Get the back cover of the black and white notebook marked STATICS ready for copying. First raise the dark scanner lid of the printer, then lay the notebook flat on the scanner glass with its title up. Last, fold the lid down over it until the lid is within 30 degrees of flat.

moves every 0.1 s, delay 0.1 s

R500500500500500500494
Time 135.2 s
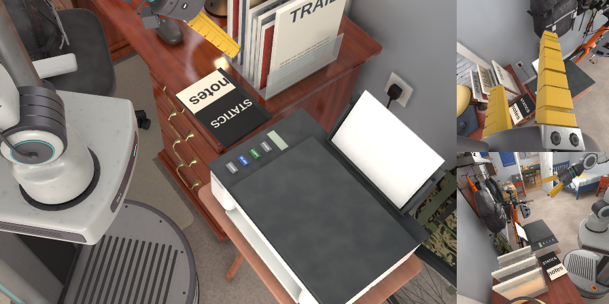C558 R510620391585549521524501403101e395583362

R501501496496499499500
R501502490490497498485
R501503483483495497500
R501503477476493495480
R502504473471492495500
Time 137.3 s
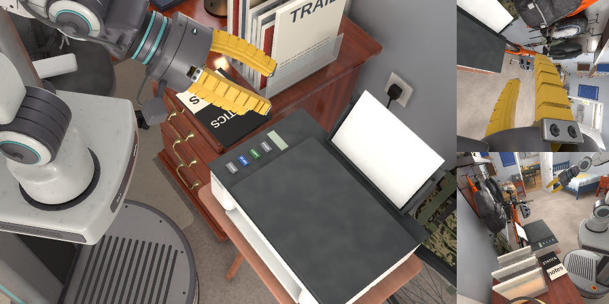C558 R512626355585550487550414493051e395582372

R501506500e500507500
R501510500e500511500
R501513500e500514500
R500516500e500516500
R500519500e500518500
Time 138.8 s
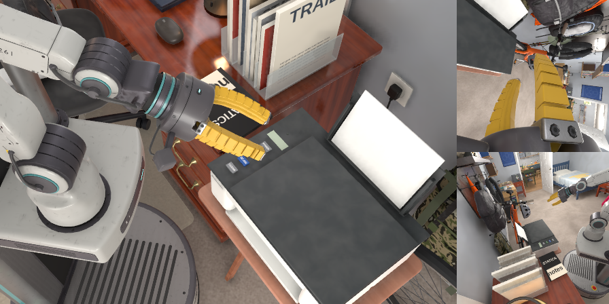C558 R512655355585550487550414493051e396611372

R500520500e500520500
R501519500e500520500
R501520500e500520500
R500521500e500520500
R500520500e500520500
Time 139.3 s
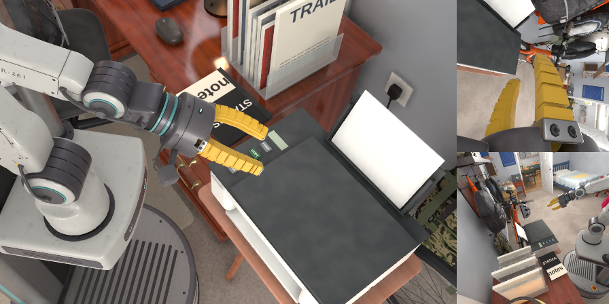C558 R512666355586550487550414493051e396622372

R500519499e500520500
R500521499e500520500
R500521500e500520500
R501520500e500520500
R501519500e500520500
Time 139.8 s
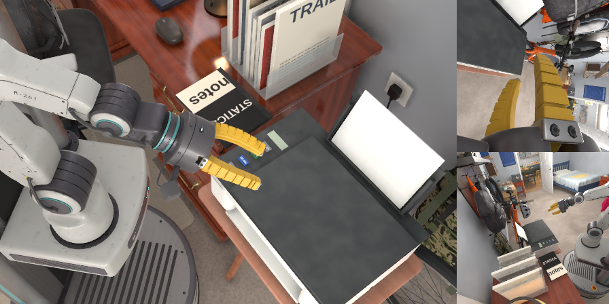C558 R512677355586550487550414493051e396633372

R500519500e500520500
R500519500e499520500
R500521500e500520500
R500520500e500520500
R500519500e500520500
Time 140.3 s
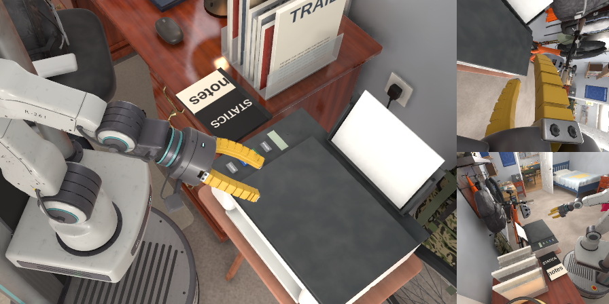C558 R512688355585550487550414493051e396644372

R500520500e500520500
R501521500e501520500
R501520499e500520500
R500519499e500520500
R500520500e499520500
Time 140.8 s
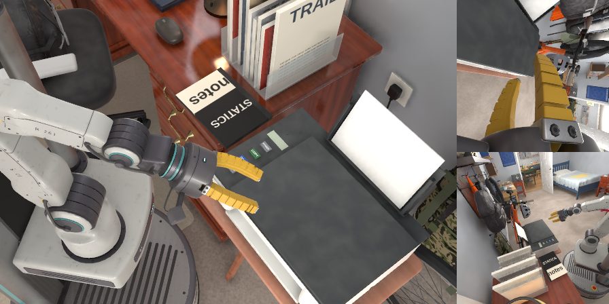C558 R512699355585550487550414493051e396655372

R500521500e500520500
R500520500e500520500
R500520500e500520500
R500520500e500520500
R500520500e500520500
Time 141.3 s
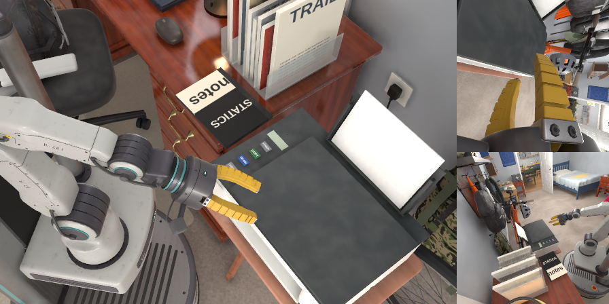C558 R512709355586550487550413493051e396664372

R501519500e500520500
R501520500e500520500
R500520500e500520500
R500517500e499520500
R500514500e498520500
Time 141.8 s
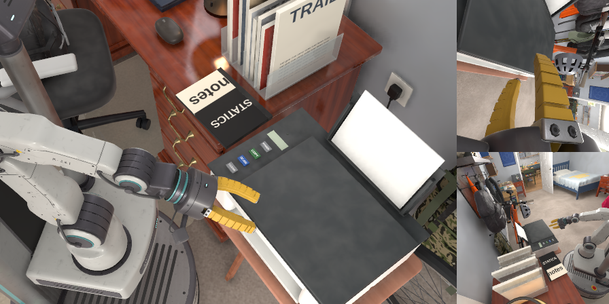C558 R512721355586550487550414493051e396678372

R500511500e499515500
R500507499e500508500
R500504499e500503500
hold
R501501500
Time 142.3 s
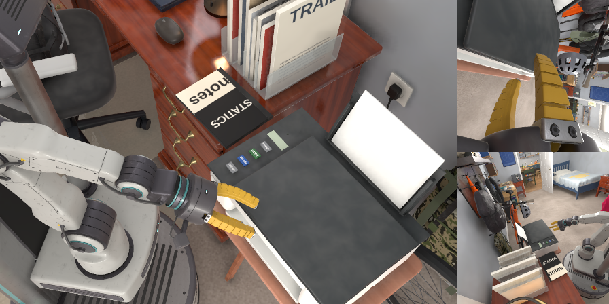C558 R512725355586550487550414493051e395682372

hold
hold
hold
R505506503500499500500
R509510507500498499500
R510507508500497500500
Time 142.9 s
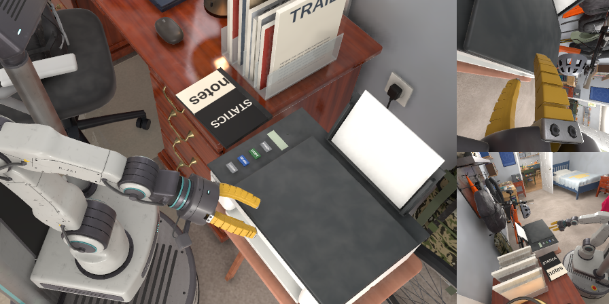C558 R513727355586550488550413493051e396682372

R509502507500498500500
R507500505500498500500
R505500504
R503496503
R503492503
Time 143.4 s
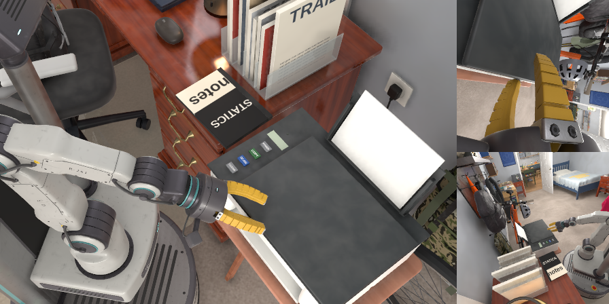C558 R517728358586550491550414495051e401681371

R503487502
R503482502
R503477503
R505473504501499499500
R508466506
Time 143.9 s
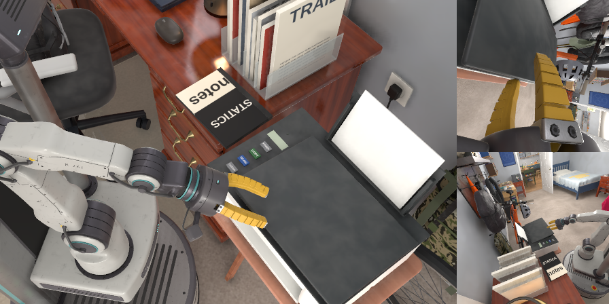C558 R517719358586551491551414496052e400681371

R511459508501498500500
R515457511501497500500
R518458513501497499500
R521460515501497499500
R524463516501496500500
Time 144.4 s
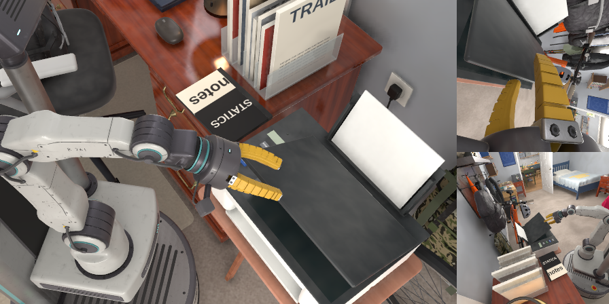C558 R524695364585553496553415498050e408679369

R526465518501496500500
R528467520501495499500
R530470521500495500500
R530474521500495500500
R523482516500496500500
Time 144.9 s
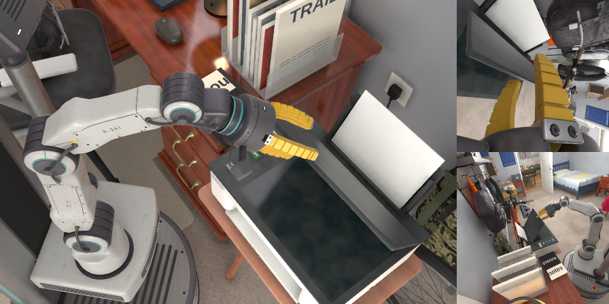C558 R538678374584555504555416503051e431679369

R513490510
R506496505
hold
hold
hold
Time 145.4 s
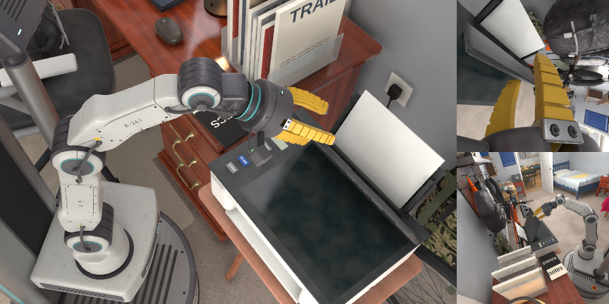C558 R542675376583555505555416504051e436679369

R493501496500501499500
R485502489500503499500
R474503482500504500500
R468506481500505501500
R464512493500502502500
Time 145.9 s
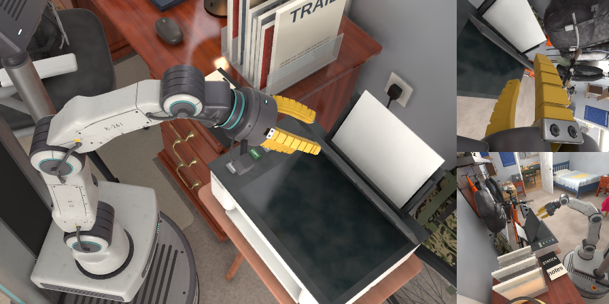C558 R534677371584554502554416501051e428678369

R465517512500497504500
R472520533499490506500
R480521548499486507500
R483522555499484506500
R483522558500483504500
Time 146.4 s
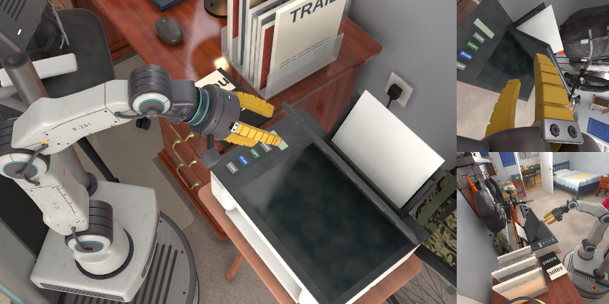C558 R518688388577562515560421513051e412679367

R483522559500482502500
R482521560500482500500
R481521560501482500500
R481521560501483500500
R480521560501483499500
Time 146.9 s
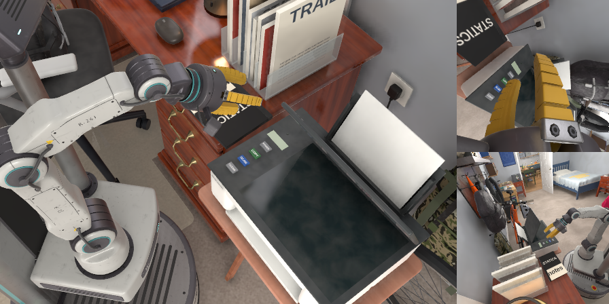C558 R509700418568562538554422531051e411679363

R478520560502483499500
R477519560502484499500
R477519559502484499500
R479520557502486499500
R482521552502488499500
